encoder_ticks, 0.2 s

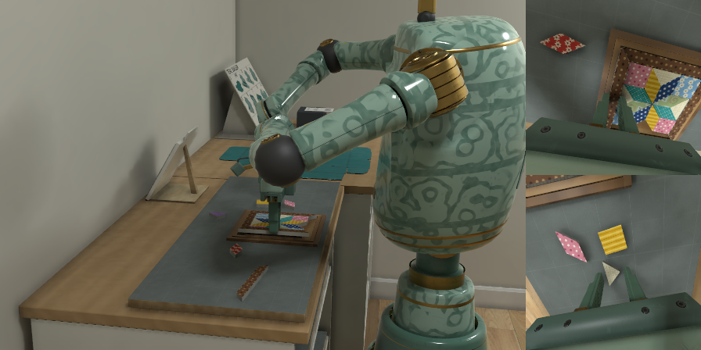R joints 93 50 -114 111 99 -77 -6, 421 -240 49, 0 1 -100, 100 3 0, 35. L joints 71 25 -89 112 99 -108 -61, 371 63 54, 0 0 -100, -3 -100 0, 16. Torso joints 348. Base. Camera 179 1568 594, 14 -95 -27, -99 -15 1
3103,2614,749,3306,3178,1170,1981,35,2851,2337,1035,3318,3173,821,1354,16,348,0,0,2048

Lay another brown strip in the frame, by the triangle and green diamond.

3094,2614,749,3302,3167,1178,1977,35,2843,2333,1033,3310,3163,826,1348,11,348,0,0,2048
